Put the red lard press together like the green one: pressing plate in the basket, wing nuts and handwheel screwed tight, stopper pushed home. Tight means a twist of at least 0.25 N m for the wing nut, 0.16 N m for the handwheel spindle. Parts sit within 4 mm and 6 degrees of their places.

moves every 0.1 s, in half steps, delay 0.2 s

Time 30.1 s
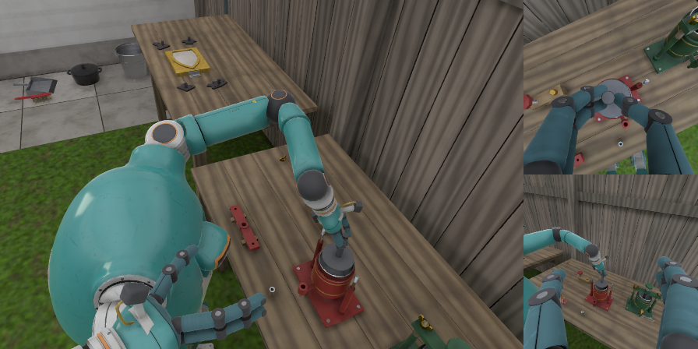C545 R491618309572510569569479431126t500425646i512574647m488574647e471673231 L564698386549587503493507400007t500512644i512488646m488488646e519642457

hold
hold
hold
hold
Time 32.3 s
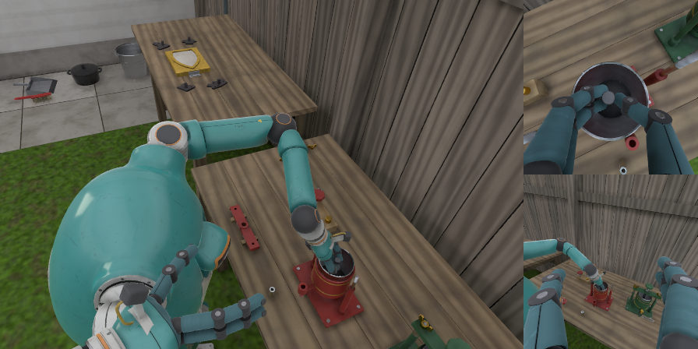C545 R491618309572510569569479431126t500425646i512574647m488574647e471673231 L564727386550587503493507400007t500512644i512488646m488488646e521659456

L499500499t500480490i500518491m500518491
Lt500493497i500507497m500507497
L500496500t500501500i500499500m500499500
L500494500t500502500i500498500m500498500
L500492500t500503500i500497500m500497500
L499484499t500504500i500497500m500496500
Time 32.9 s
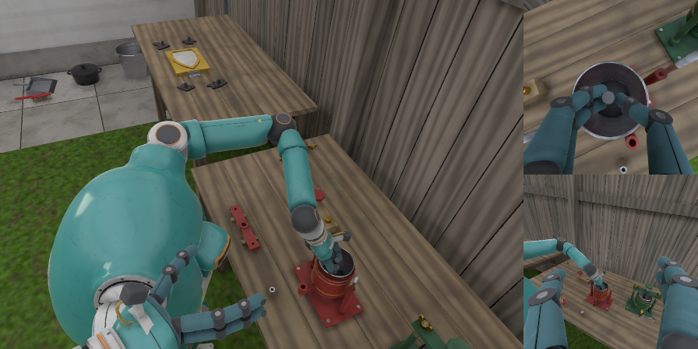C545 R491618309572510569569479431126t500425646i512574647m488574647e471673231 L564727386550587503493507400010t500514645i512486647m488486646e521659456

L499476499t500509501i500492500m500491500
L496462499500500503500i500491500
L487454499500500506500i500494500m500495500
L460462496500502514500i500498500e499466501
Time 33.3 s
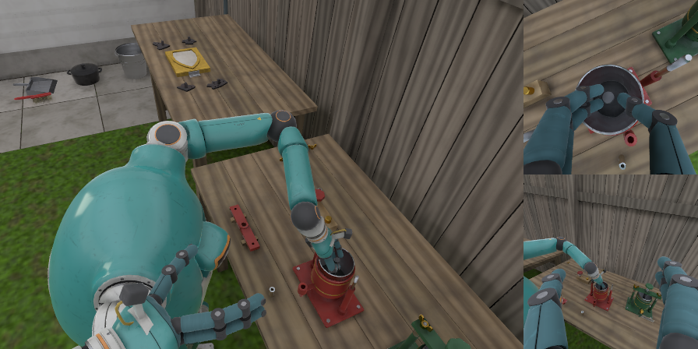C545 R491618309572510569569479431126t500425646i512574647m488574647e471673231 L564723386550587503493507400022t500520645i512481647m488480647e521657456

L430480489499502524500
L406506486500504533500
L392532483498504540500
L389554484498504540500
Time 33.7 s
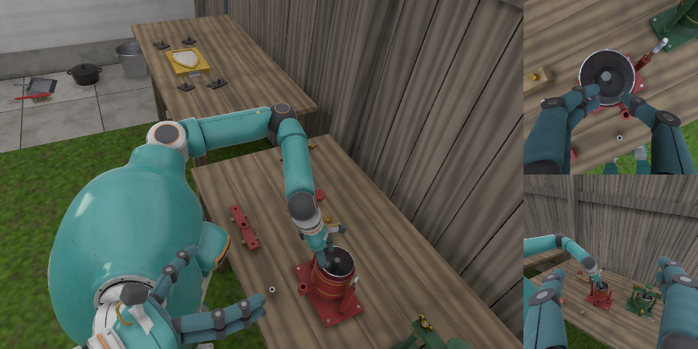C545 R491618309572510569569479431126t500425646i512574647m488574647e471673231 L550717384535594502490506401029t500524646i512477647m488477647e521652456

L396568485498504537500
L410584487498504534500
L429594488498504528500
L455588493498502517500
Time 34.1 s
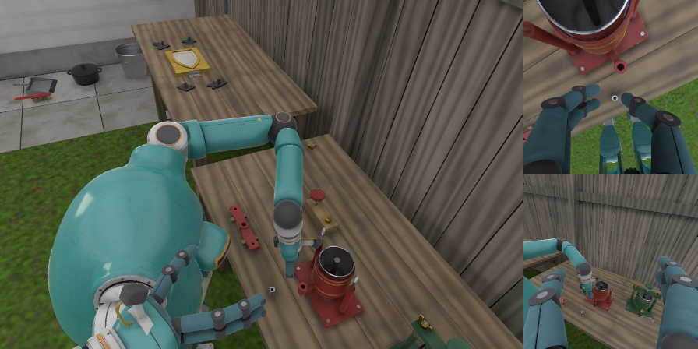C545 R491618309572510569569479431126t500425646i512574647m488574647e471673231 L529729381511599501487502401029t500524646i512477647m488477647e521658455

L477574498500502508500
L493554499
L499534499500500500500
L500516500
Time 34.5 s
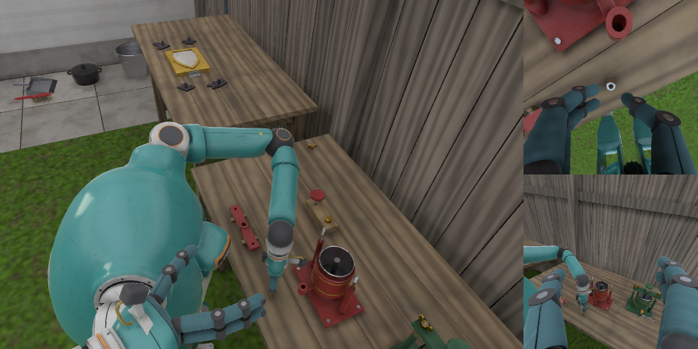C545 R491618309572510569569479431126t500425646i512574647m488574647e471673231 L520746380499600501485501401029t500524646i512477647m488477647e521671453

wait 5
L500500500
hold
hold
L500512500
L499522499
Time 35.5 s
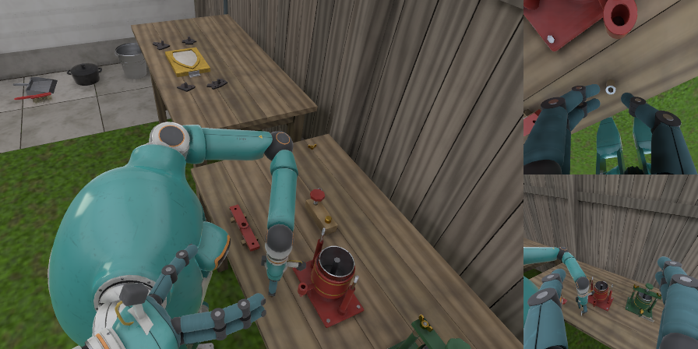C545 R491618309572510569569479431126t500425646i512574647m488574647e471673231 L520749380500600501485500401029t500524646i512477647m488477647e520674453

L499534499e498514493
L499540499
L500534500
L500526500
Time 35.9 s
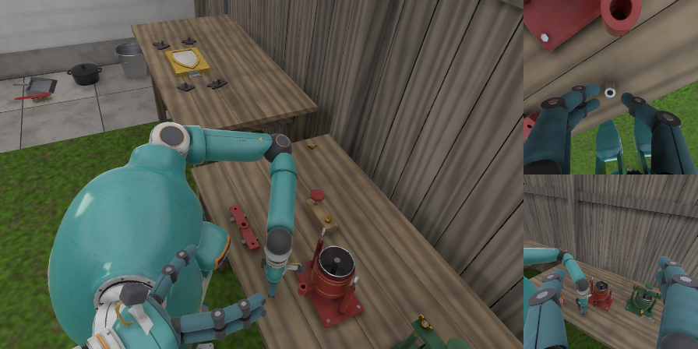C545 R491618309572510569569479431126t500425646i512574647m488574647e471673231 L520754380499600501485501401029t500524646i512477647m488477647e520676452

L500514500
hold
hold
hold
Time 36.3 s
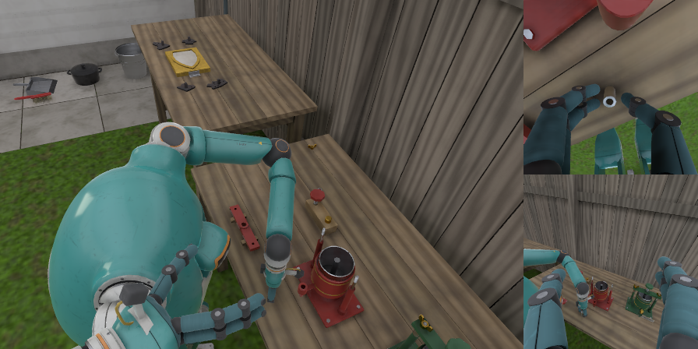C545 R491618309572510569569479431126t500425646i512574647m488574647e471673231 L520760380499600501485500401029t500524646i512477647m488477647e519680451

Lt500495500i500506500m500505500
hold
Lt500495500i500506500m500505500
Lt500495500i500506500m500505500
Lt500495500i500506500m500505500
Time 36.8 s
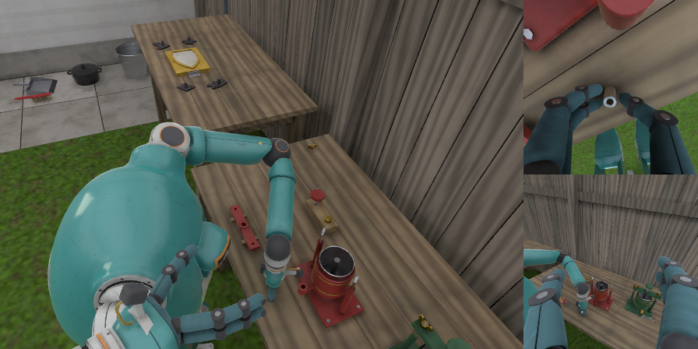C545 R491618309572510569569479431126t500425646i512574647m488574647e471673231 L520760380500600501485500401020t500519646i512482647m488481647e519680452

Lt500495500i500506500m500505500
Lt500495500i500506500m500505500
Lt500499500i500506500m500505500
Lt500497499i500503499m500502499
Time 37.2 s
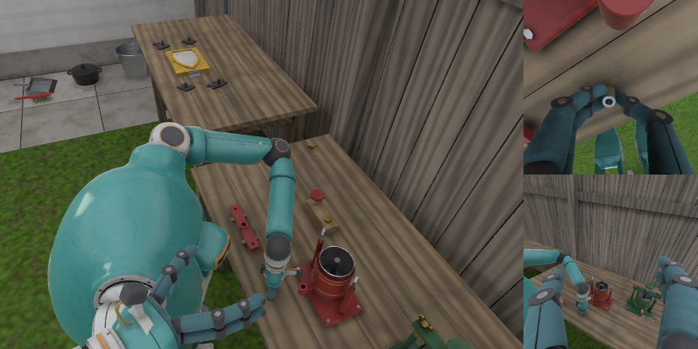C545 R491618309572510569569479431126t500425646i512574647m488574647e471673231 L520760380500600501485500401011t500515646i512487647m488486647e519680452

Lt500493497i500504498m500505498
Lt500488494i500506496m500507496
hold
L500494500t500489495i500507497m500509496
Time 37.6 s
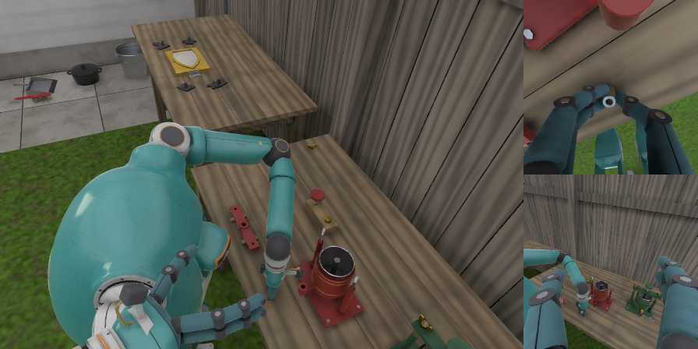C545 R491618309572510569569479431126t500425646i512574647m488574647e471673231 L520760380500600501485500401008t500514646i512489647m488487647e519680452

L500480500t500490496
L503458500m500510497
L506434503500502500500
L510412510500506500500
